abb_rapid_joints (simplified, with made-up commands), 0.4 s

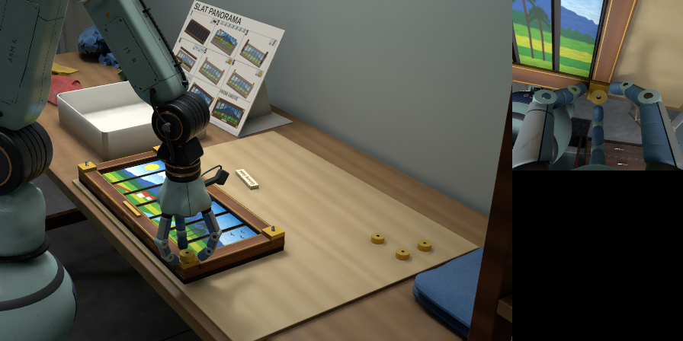R joints 47 1 139 15 33 48, 190 -216 866, 1 0 -100, -29 -96 0, 40, tips 0 -27 147, 25 14 146, -23 15 147. Torso joints 177. Base. Camera -339 -1215 1561, 51 75 -43, 83 -55 2
MoveAbsJ [46.6,0.9,138.6,14.9,33.5,48.4], v10, fine, tool0;
g_MoveTo 39.9;
Set_thumb [0.0,-27.5,147.0];
Set_index [25.4,13.7,146.4];
Set_middle [-23.3,14.5,146.6];
Set_torso [177.0];
Set_base [0.0,0.0,0.0];

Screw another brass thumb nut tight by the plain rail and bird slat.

MoveAbsJ [47.1,-1.8,137.6,13.7,37.1,49.4], v30, fine, tool0;
g_MoveTo 37.7;
Set_thumb [0.0,-26.6,147.0];
Set_index [24.0,13.3,146.4];
Set_middle [-23.4,13.3,146.7];
Set_base [-0.2,0.0,0.0];
